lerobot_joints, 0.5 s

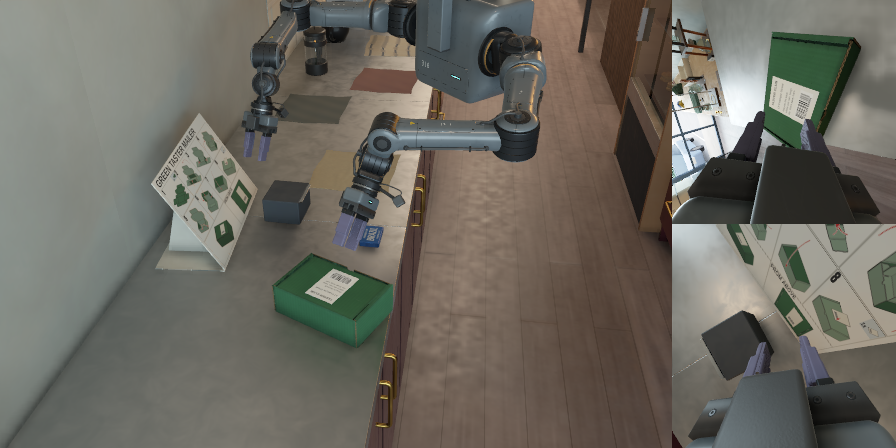R joints 94 47 -101 96 -59 -8 112, 598 -227 160, 37 18 -91, 43 -90 0, 44. L joints 77 48 -81 96 -71 -45 60, 633 315 168, 60 24 -76, -71 -29 -65, 53. Torso joints 511. Base. Camera 1310 1402 1063, -43 -72 -55, -84 54 -4
{"right_j1.pos": 93.6, "right_j2.pos": 47.4, "right_j3.pos": -100.8, "right_j4.pos": 96.4, "right_j5.pos": -59.2, "right_j6.pos": -7.9, "right_j7.pos": 112.3, "right_grip.pos": 46, "left_j1.pos": 77.3, "left_j2.pos": 48.0, "left_j3.pos": -81.1, "left_j4.pos": 95.9, "left_j5.pos": -71.4, "left_j6.pos": -45.2, "left_j7.pos": 60.3, "left_grip.pos": 56, "t1.pos": 511.3, "forward.pos": 0.0, "left.pos": 0.0, "turn_left.pos": 0.0}

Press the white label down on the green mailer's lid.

{"right_j1.pos": 93.5, "right_j2.pos": 47.4, "right_j3.pos": -100.9, "right_j4.pos": 96.5, "right_j5.pos": -59.2, "right_j6.pos": -7.9, "right_j7.pos": 112.3, "right_grip.pos": 100, "left_j1.pos": 92.0, "left_j2.pos": 48.4, "left_j3.pos": -91.3, "left_j4.pos": 105.4, "left_j5.pos": -81.3, "left_j6.pos": -37.7, "left_j7.pos": 76.6, "left_grip.pos": 100, "t1.pos": 511.7, "forward.pos": 0.0, "left.pos": 0.0, "turn_left.pos": 0.0}
